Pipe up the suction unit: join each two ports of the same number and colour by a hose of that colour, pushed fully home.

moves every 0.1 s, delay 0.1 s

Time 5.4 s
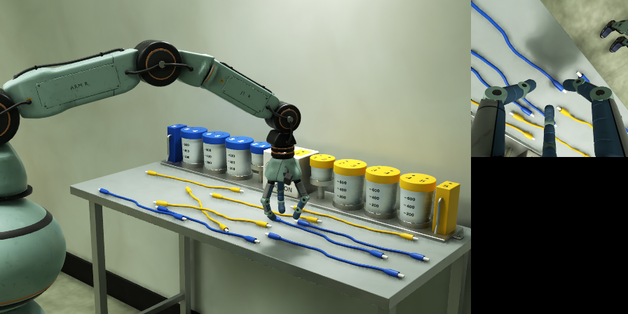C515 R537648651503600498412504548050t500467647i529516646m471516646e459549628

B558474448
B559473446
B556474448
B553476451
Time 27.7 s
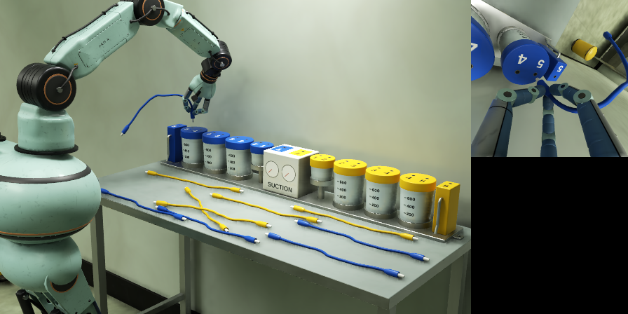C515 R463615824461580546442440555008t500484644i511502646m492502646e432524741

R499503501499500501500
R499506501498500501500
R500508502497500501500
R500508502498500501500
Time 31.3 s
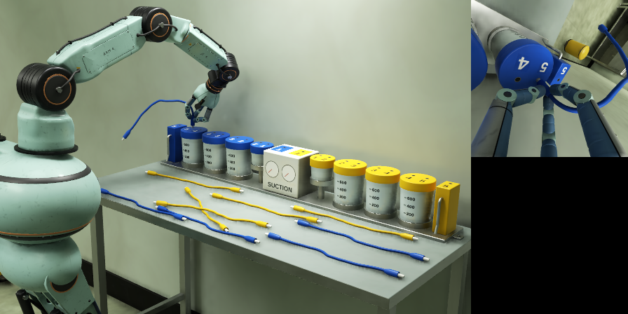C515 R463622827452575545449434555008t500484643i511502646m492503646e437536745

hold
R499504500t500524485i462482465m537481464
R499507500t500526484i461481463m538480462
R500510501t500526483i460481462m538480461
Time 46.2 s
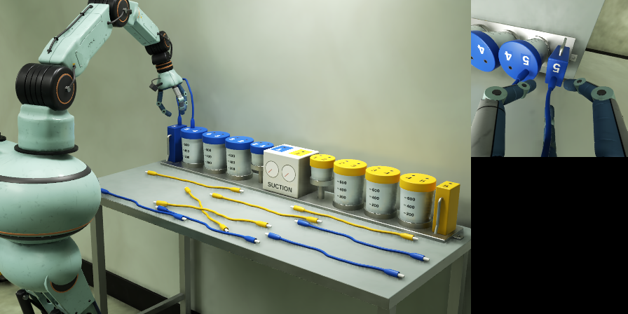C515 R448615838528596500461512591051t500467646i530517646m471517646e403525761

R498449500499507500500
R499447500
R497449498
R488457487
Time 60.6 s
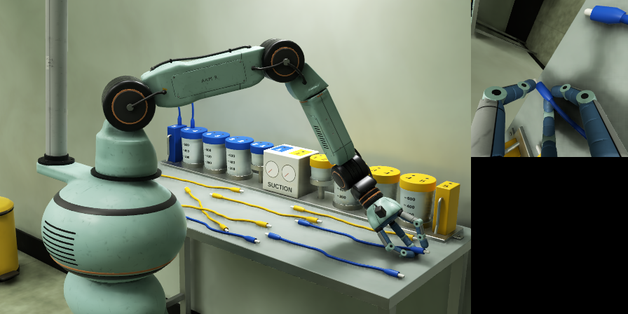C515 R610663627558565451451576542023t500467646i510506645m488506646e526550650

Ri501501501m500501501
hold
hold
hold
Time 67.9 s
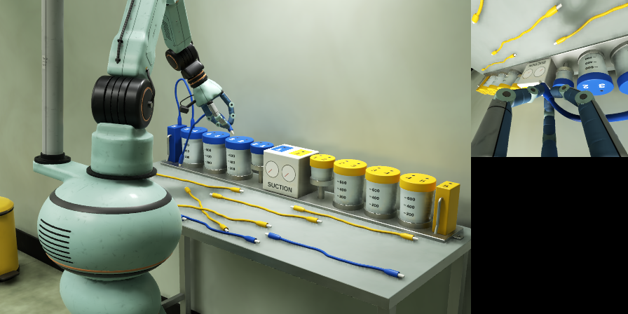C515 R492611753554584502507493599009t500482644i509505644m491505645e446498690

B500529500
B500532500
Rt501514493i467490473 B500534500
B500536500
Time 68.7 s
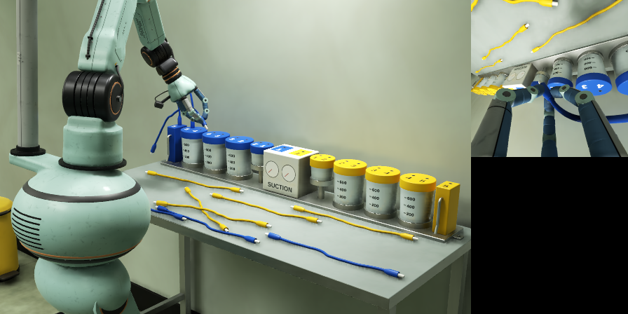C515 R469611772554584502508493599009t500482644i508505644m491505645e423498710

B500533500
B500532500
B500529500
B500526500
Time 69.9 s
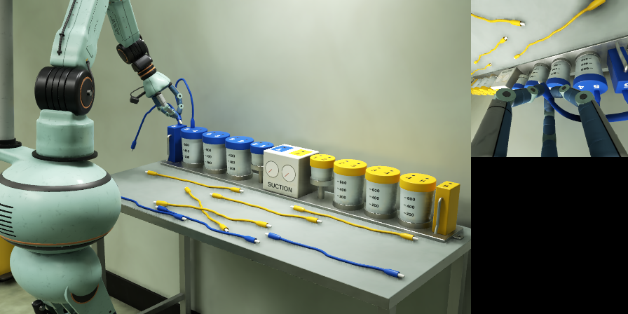C515 R451611788554584502508493599009t500482644i508505644m491505645e406498725

Rt501513494m531487475
hold
Rt500512494i490482491m515495491
Rt500508497i500483498m503500500
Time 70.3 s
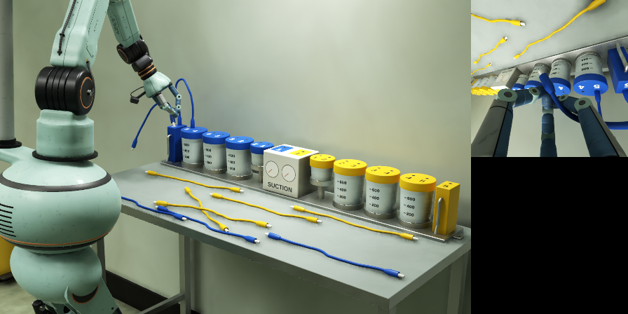C515 R451611788554584502507493599010t500489641i490510636m512492628e406498725

Rt500505499i501487499m493506512
Rt500505499i497489497m494506511
Rt500508497i493488494m498504508
Rt500511496i489485492m502502505
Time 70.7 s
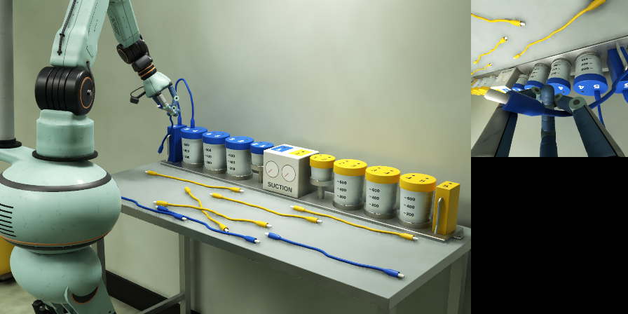C515 R451611788554584502507493599007t500494641i491503638m515488629e406498725

Rt500513496i488485491m503501503
Rt500515495i488485490m503502502
Rt500515493m502502501
Rt500514493i494487491
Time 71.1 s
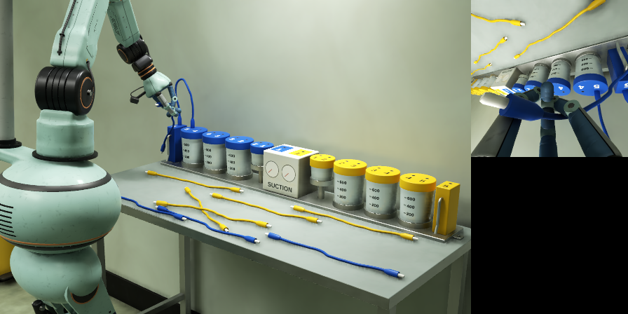C515 R451611788554584502507493599011t500499643i484501638m519485630e406498725

Rm500504502
hold
hold
hold
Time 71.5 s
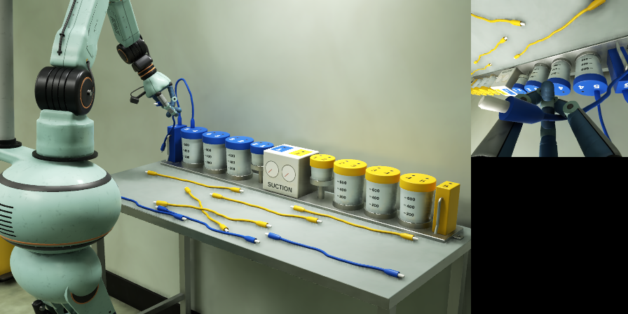C515 R451611788554584502507493599011t500501643i484501638m520486630e406498725

hold
hold
hold
hold
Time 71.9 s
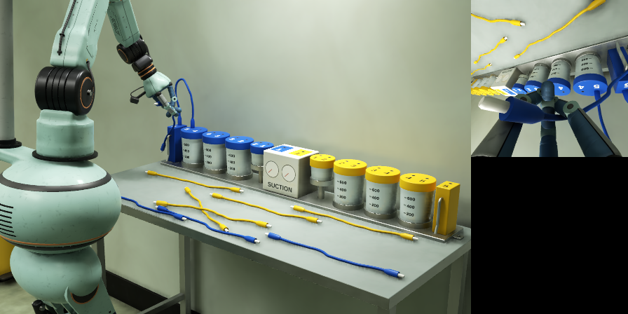C515 R451611788554584502507493599012t500501643i484501637m520486630e406498725

Rt500495503i515501509m479515517
Rt500488502i530508510m474518515
Rt500482503i536510510
Rt500488501i534508506m477515511
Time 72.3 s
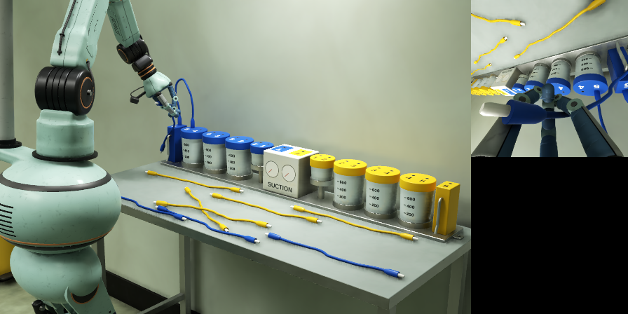C515 R451611788554584502507493599004t500490646i506508646m509495636e406498725

Rt500496501i523504502m479512511
Rt500501500i513500500
Ri505498499
Rt500501499i499498499
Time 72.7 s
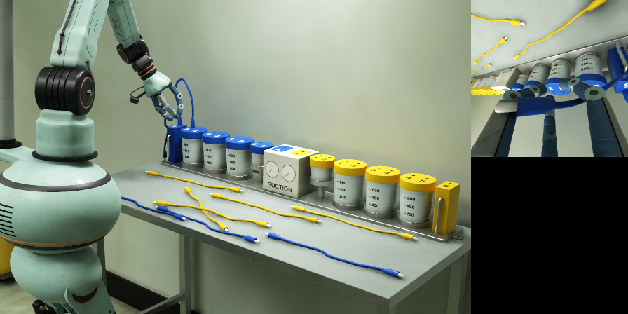C515 R451611788554584502507493599021t500486647i528510648m489507647e406498725

Ri494498500m499500500
Ri491498500
Ri490498499
Ri490498499
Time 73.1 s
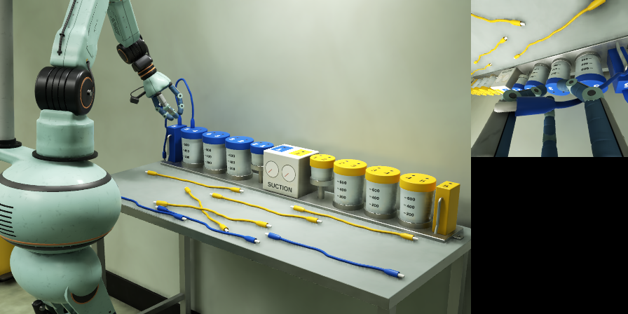C515 R451611788554584502507493599016t500487646i520508647m489507647e406498725

Ri491498499
Ri492498499
Ri493498499
hold
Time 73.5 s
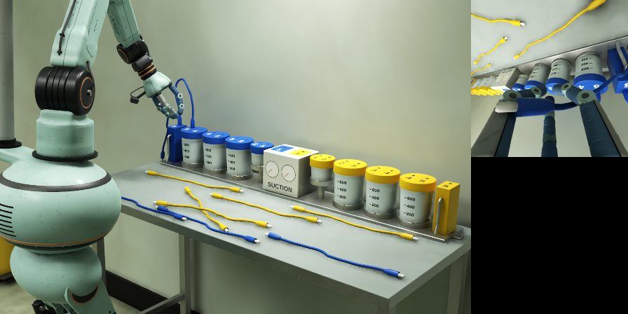C515 R451611788554584502507493599010t500487646i511506647m489507647e406498725

hold
hold
Ri499500500
hold
R497499494i500501500
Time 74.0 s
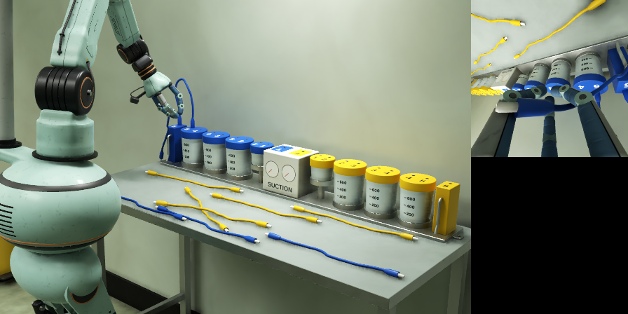C515 R451611788554584502507493599009t500487646i509506646m489507647e406498725

R493497486i501501500
R489495478t500500501
R486494472i501500500
R486496470499499501500i501500500
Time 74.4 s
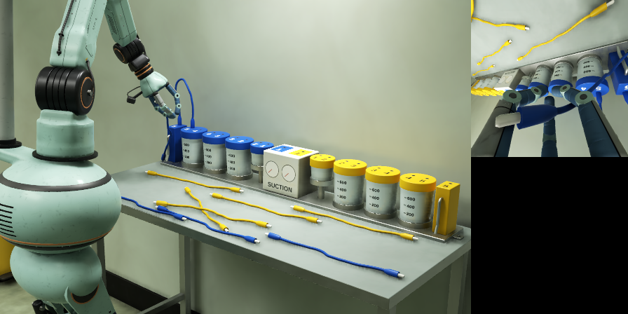C515 R447610781554584502507492599010t500487647i510507647m489507647e404494719

R489499469497499501500
R494505469494498502500i501500500
R500511470491496504500t500500499
R505515473489495505500
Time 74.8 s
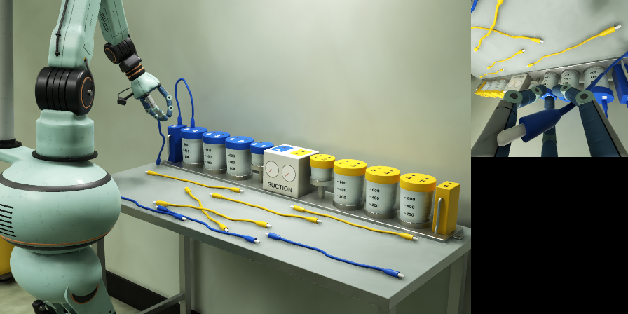C515 R443611768553585499504498600011t500487647i512507647m489507647e403490713

R508518476487495505500
R510519477487494505500
R510519478488494505500
R509520477488494504500
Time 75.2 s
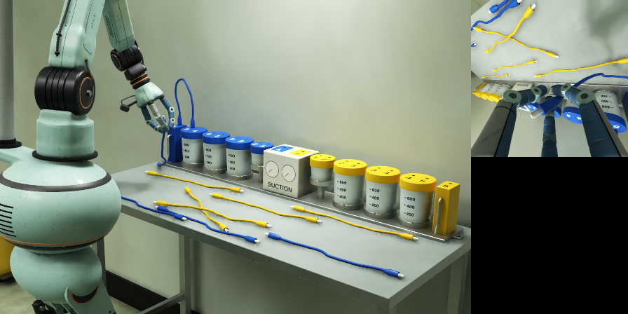C515 R446619757546588488495516599011t500487646i512507647m488507647e407493716

R510520477488494504500
R510519478488495505500
R509519478487495505500
R509520479487494505500
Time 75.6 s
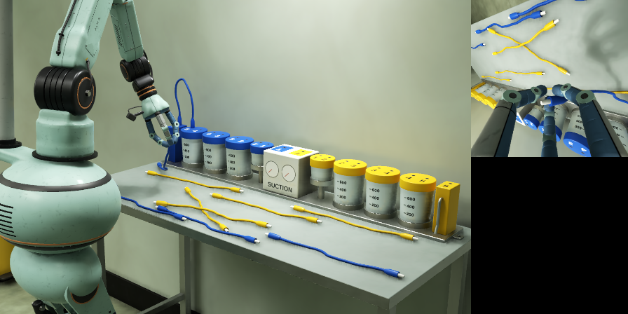C515 R451627746541588475485533593011t500487646i512507647m488507647e413497722

R509521480488494505500
R509523482488494504500
R508526485488494504500
R507529488488494505500
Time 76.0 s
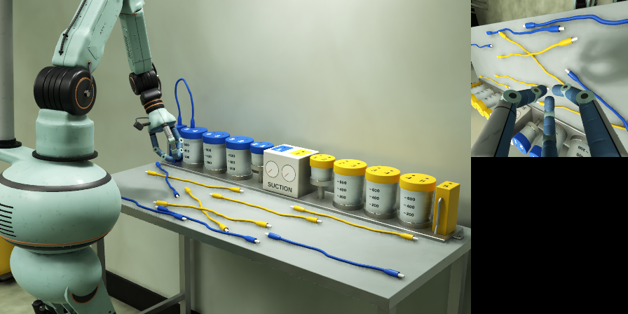C515 R454637738538585463474548584011t500487646i512507647m488507647e419506729

R507531492488494505500
R506532494489495504500
R505532496490495504500
R504528497491495503500
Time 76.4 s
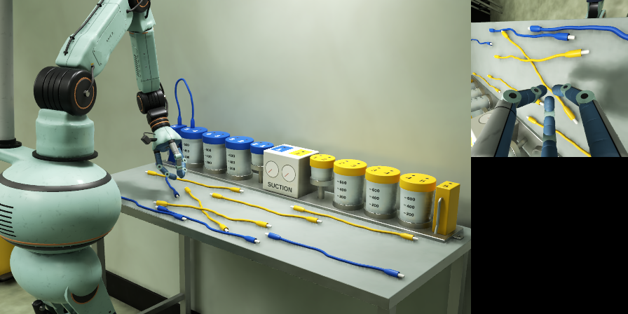C515 R457651734535580451463560571011t500487646i512507647m488507647e426520739

R503520498493496502500
R502512498
R501504499499499501500
hold
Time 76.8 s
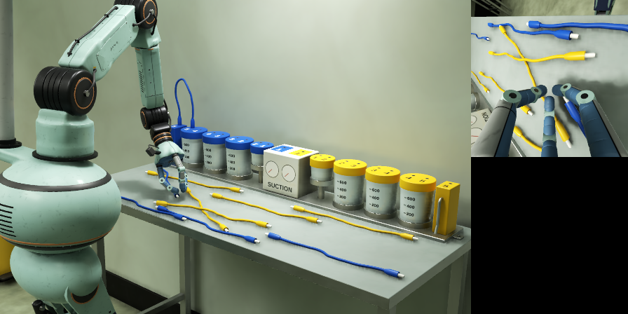C515 R458659733535577446458564564011t500487646i512507647m488507647e427527743

R500500500
hold
hold
R503497505504502502500t500497500i502501500m498501500
R506494510509505504500t500486500i512507500m487507500
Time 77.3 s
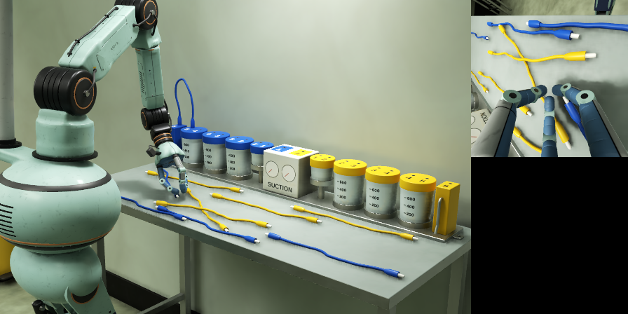C515 R459658733534578448458562566012t500486646i512507647m488507647e428526742

R508492514513507506500t500480500i517510500m483510500
R509491515514507507500t500484500
R510490517515507507500
R510490517516508507500
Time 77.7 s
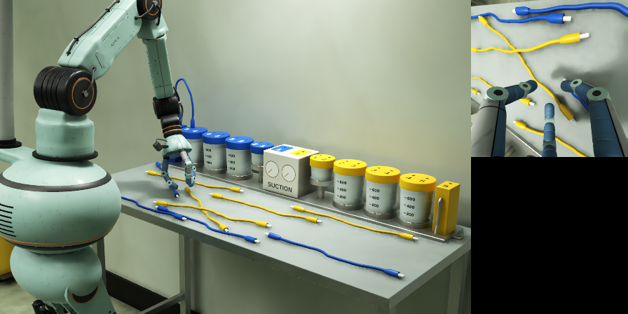C515 R462655740521590462460544581048t500467646i528516647m472516647e432518734

R510491517516508507500
R510491516515507507500
R510491516515508507500
R509491515515507507500
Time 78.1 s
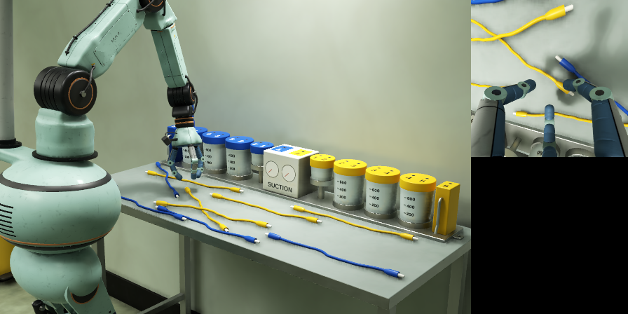C515 R466651748508598482468520593051t500467646i529517647m471517647e436513726

R508493513513506506500
R506495510509504504500
R503497505505502502500
hold
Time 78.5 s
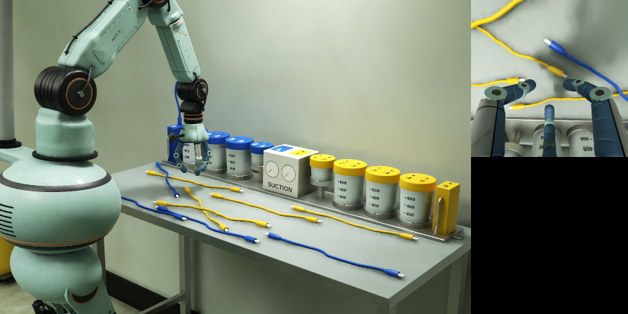C515 R469648753502600496473504596051t500467646i529517647m471517647e438511722

hold
hold
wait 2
B496502500
B485507499
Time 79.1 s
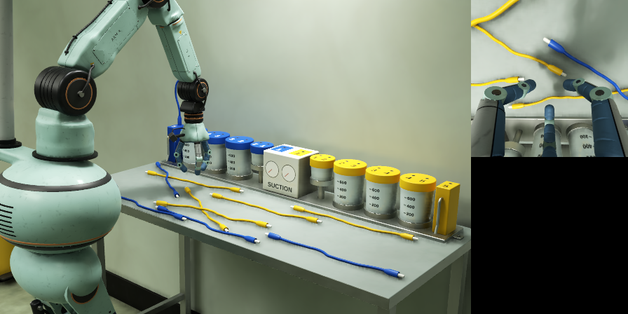C515 R468648753501600496473504596051t500467646i529517647m471517647e438511722

B471512497
B463516496
B465515497
B477510498
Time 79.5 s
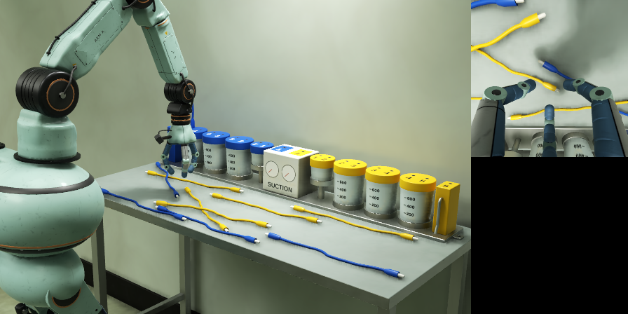C515 R454648745502600496474504596051t500467646i529517647m471517647e425511715

hold
hold
hold
R499501500
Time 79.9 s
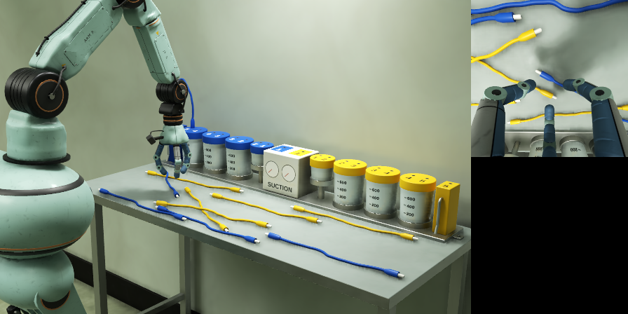C515 R454649745501600496474504596051t500467646i529517647m471517647e423511714

hold
hold
hold
Ri495497500m504498500
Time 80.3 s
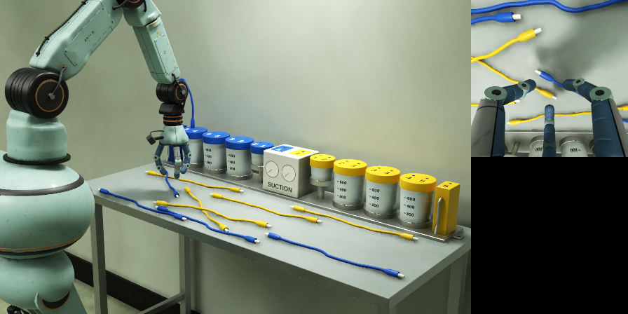C515 R453648745501600496474504596051t500467646i529517647m471517647e423511714

Ri487493500m512493500
Ri488493500
hold
hold
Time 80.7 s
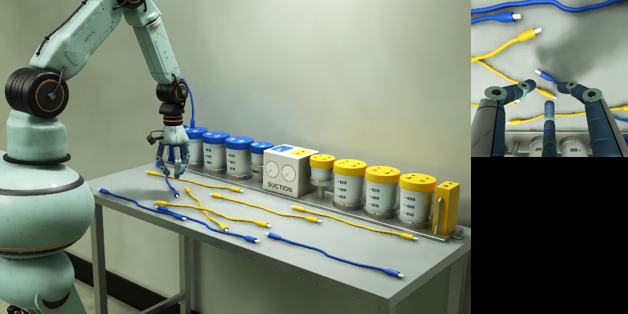C515 R453648744501600496474504596034t500466646i518510647m482511647e423511714

hold
hold
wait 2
R500507499
R501513499
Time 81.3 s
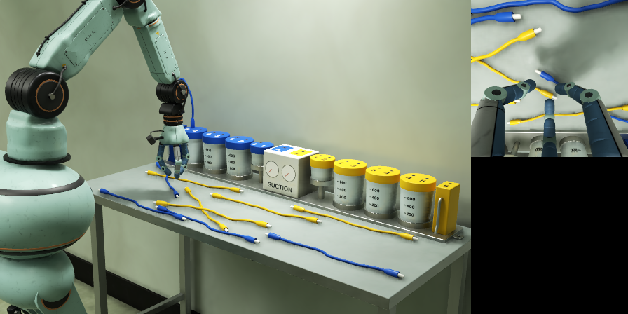C515 R453649744501600496474504596032t500466646i516509647m483510647e423511715

R501519499500501500500
R502521499
R501523498
R501522498
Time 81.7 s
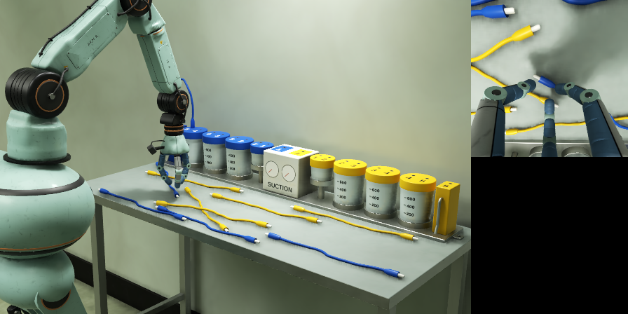C515 R454658744501600496475504597032t500466646i516509647m483510647e427518718

R500517499
R500512500
R500507500
hold
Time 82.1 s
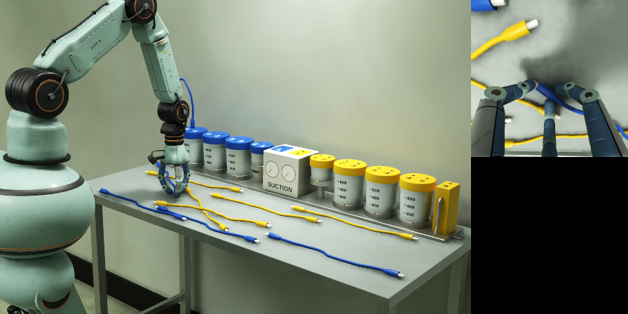C515 R454664743501600496475504597032t500466646i516509647m483510647e429522720

hold
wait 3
Ri495497500m505497500
hold
hold
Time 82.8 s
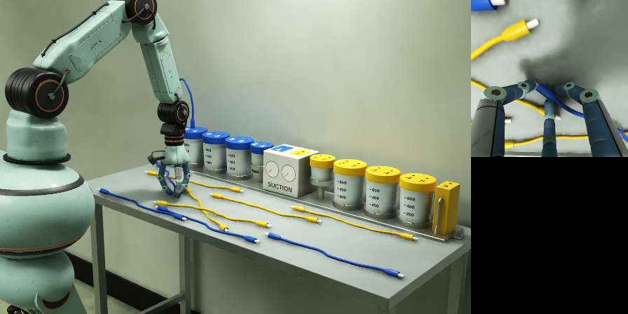C515 R454664743502600496475505597029t500466646i515508647m485509647e429522720

hold
hold
Ri498499499
Rm502499499
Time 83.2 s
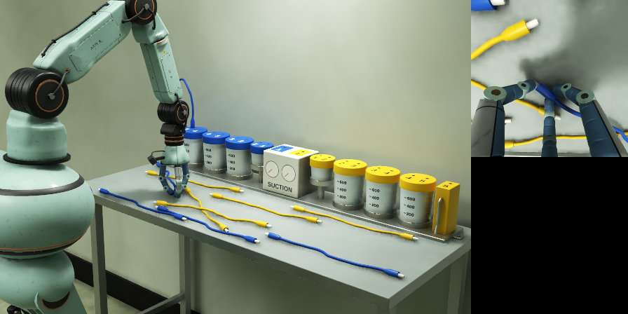C515 R454664743502600496474505597026t500466646i512507647m488507647e429522720

Ri497499498
Ri497498498m503498498
hold
hold
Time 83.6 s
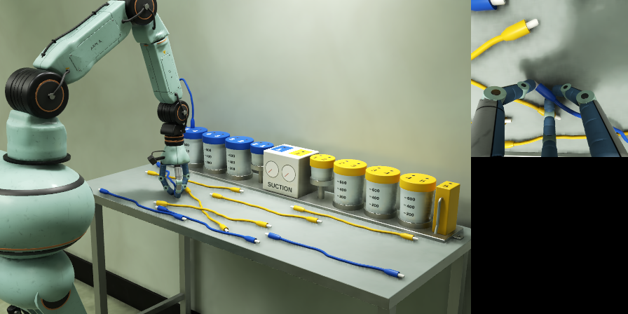C515 R454664743502600496474505597025t500466646i512506646m488506646e429522720

R499501501493500499500
R499500502485500496500
R500499504479500494500i500501501m500501501
R500499505475500492500
